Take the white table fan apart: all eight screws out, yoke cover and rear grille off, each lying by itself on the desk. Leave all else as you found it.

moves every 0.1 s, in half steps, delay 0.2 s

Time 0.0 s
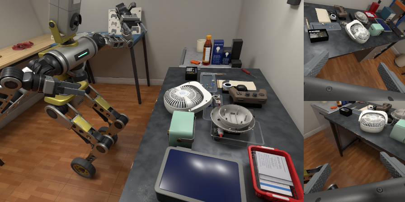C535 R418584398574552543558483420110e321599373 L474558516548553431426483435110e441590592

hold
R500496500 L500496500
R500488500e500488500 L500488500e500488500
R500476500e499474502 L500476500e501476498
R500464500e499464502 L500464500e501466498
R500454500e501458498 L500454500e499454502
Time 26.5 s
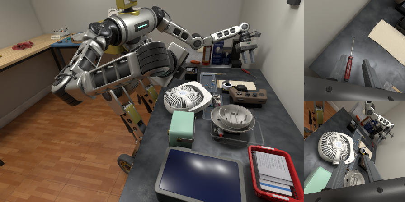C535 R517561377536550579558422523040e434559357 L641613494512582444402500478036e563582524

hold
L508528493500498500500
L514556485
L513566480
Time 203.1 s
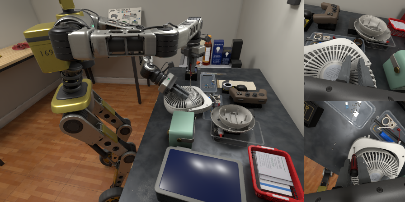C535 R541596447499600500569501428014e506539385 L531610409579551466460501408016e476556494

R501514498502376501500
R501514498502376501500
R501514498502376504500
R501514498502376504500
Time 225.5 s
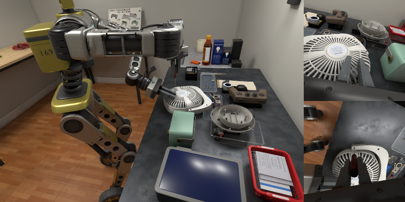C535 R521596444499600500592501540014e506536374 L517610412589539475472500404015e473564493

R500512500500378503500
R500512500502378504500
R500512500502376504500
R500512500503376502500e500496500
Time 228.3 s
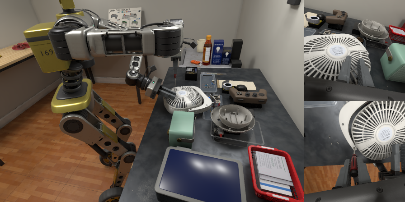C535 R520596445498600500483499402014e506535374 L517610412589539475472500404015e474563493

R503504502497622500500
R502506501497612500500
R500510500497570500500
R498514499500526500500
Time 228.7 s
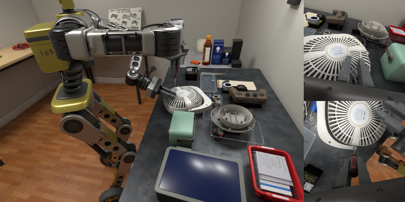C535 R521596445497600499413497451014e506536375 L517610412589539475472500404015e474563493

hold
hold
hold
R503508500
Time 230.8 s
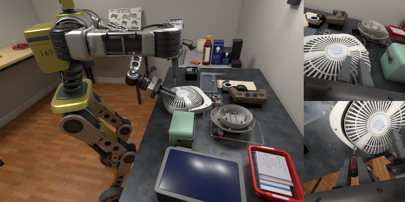C535 R520596445498600500470499404014e506536375 L517610412589539475472500404015e474563493

R501512496500388503500
R501512496500388503500
R501512496500388503500
R501512498500386503500
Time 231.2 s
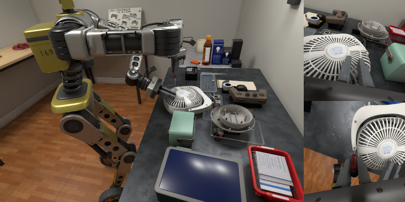C535 R520596444499600500549500413014e506535374 L517610412589539475472500404015e474563493

R501512498500386503500
R501512498502388504500
R502512497503388502500
R501512498503386502500
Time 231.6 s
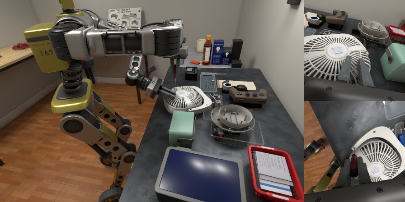C535 R521596444499600499597501477014e506535374 L517610412589539475472500404015e474563493

R501512498502386501500
R500512500500388503500
R500512500500388503500
R500512500502386504500
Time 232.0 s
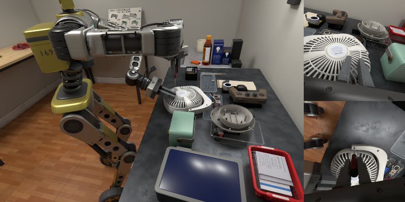C535 R521596444499600500583501555014e506535374 L517610412589539475472500404015e474563493

R500512500502386504500
R500512500502388504500
R498512499502388501500
R498512499502386501500e500498497
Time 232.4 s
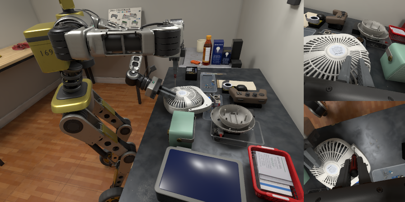C535 R521596445499600500516500599014e506536374 L517610412589539475472500404015e474563493

R500510500500386503500e501496506
R500508500500404503500
R500504500500484503500
R503500500499568502500
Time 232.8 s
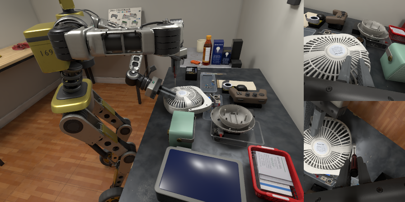C535 R521596445499600500438499579014e506535375 L517610412589539475472500404015e474563493

R503500500496610502500
R503500500497620500500
R501500498498622499500
R501502498498622499500
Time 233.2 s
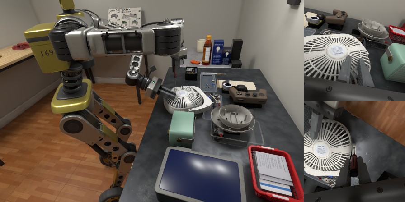C535 R521595445498600499462500593014e506535375 L517610412589539475472500404015e474563493

R501502498497620500500
R501502498497620500500
R501502498497622500500e500496497
R501500498498622499500
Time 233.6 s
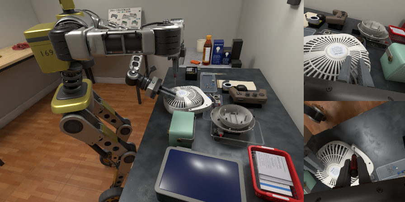C535 R521595445498600499549502587014e506535375 L517610412589539475472500404015e474563493

R500500500498620499500
R500502500497620500500
R500502500497622500500
R500502500497622500500
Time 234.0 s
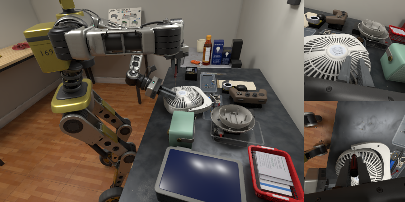C535 R521595444498600500599502516014e506535374 L517610412589539475472500404015e474563493

R500502500497620500500
R500502500497622500500
R502500501496622499500e500492503
R502500501496620499500
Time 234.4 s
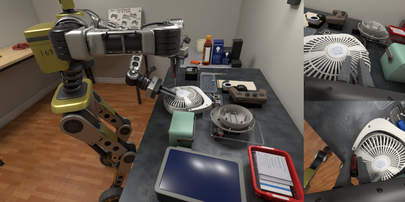C535 R521596444498600499574501433014e506535374 L517610412589539475472500404015e474563493

R502500501497620500500
R502502501497622500500
R502502501497622500500
R502502501497622500500
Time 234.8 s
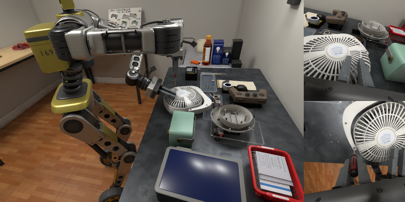C535 R521595445498600499506499400014e506534375 L517610412589539475472500404015e474563493

R502504501497620500500
R503506500496612499500
R500508500497572500500
R498512496
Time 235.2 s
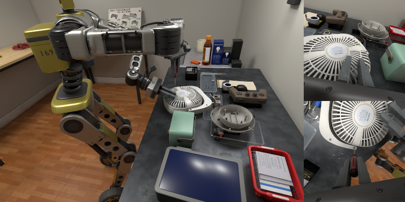C535 R521596445497600500418498442014e506535375 L517610412589539475472500404015e474563493

R498512496500504500500
hold
hold
hold
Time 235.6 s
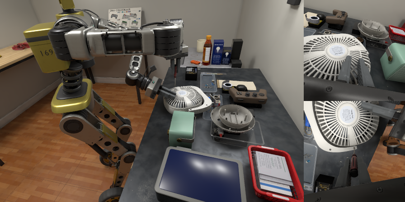C535 R521596445498600500404499471014e506535375 L517610412589539475472500404015e474563493

R500512497500450503500
R500512497500400503500
R500512497500380503500
R500512497500376503500
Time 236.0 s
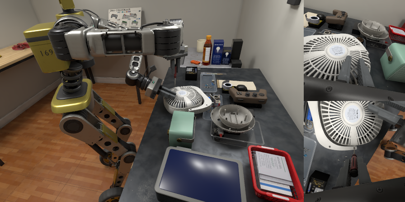C535 R521596445498600500414499449014e506535374 L517610412589539475472500404015e474563493

R500512497500376503500e500498503
R500512497502376501500e500496500
R500512497502376501500
R501512496502376501500
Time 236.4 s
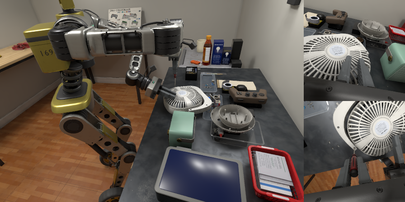C535 R520596445498600499485499401014e506535375 L517610412589539475472500404015e474563493

R501512496502376504500
R502512497502376504500
R501512498502376501500
R500512497502376501500
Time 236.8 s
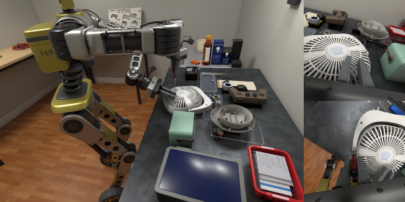C535 R521596444498600500568501426014e506534374 L517610412589539475472500404015e474563493

R501512498502374501500
R501512498502374504500
R501512498502376504500
R501512498503376502500
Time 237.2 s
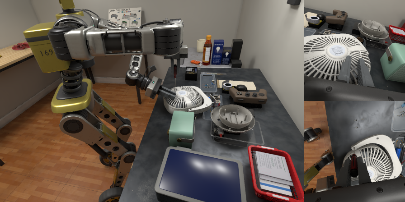C535 R521596444499600499600501507014e506535374 L517610412589539475472500404015e474563493

R500512500502376501500
R500512500500376503500
R500512500500376503500
R500512500502376504500
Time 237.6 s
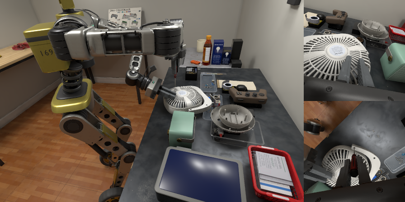C535 R521596444499600500557501582014e506535374 L517610412589539475472500404015e474563493

R500512500502374504500e500498503
R500512500502374504500
R500510500502376501500
R500508500502392501500
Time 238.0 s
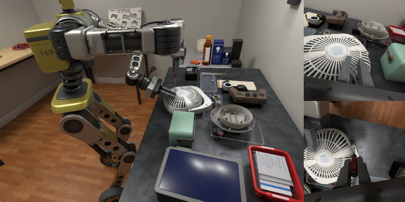C535 R521595445498600500471500596014e506534375 L517610412589539475472500404015e474563493

R500504500499474502500
R503500500499566502500
R503500500497610500500
R503500500497620500500
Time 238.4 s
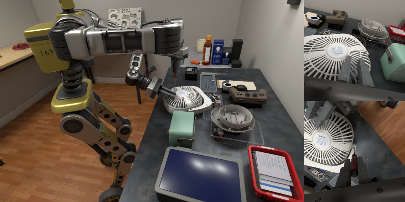C535 R521595445498600500435499576014e506534375 L517610412589539475472500404015e473563493

R501502498497620500500
R501502498497620500500
R501502498497622500500e500496497
R501500498498622499500
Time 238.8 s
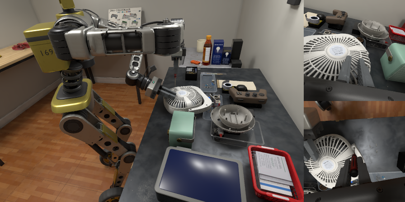C535 R521595445498600499517501599014e506535375 L517610412589539475472500404015e474563493

R500500500498620499500
R500502500497620500500 L501520506501500506500
R500502500497622500500
R501502498497622500500
